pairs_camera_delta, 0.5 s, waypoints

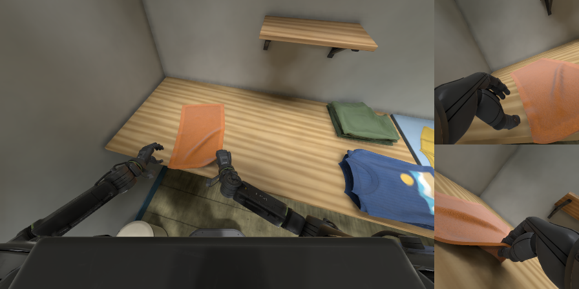R 5 58 700, -13 3 99, -8 -100 2, 0, tips 13 33 105, 18 43 106, 4 40 106, -10 38 103, -23 40 91. L -250 45 645, 31 17 94, 10 97 -21, 42, tips 12 -12 104, 18 -67 105, 3 -67 105, -10 -67 102, -23 -69 92. Base. Head 0 55. Camera 642, 0 -57 -82

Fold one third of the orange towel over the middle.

R: position x=+0 y=+0 z=+0 thumb thumb_x=+4 thumb_y=+33 thumb_z=-17 index index_x=-3 index_y=-20 index_z=-9 middle middle_x=+0 middle_y=-8 middle_z=-5 ring ring_x=+0 ring_y=+0 ring_z=+0 little little_x=+0 little_y=+0 little_z=+0 | L: position x=+11 y=+19 z=+4 rotation rx=+0.5 ry=-3.5 rz=+16.8 thumb thumb_x=+0 thumb_y=+0 thumb_z=+0 index index_x=+0 index_y=+0 index_z=+0 middle middle_x=+0 middle_y=+0 middle_z=+0 ring ring_x=+0 ring_y=+0 ring_z=+0 little little_x=+0 little_y=+0 little_z=+0
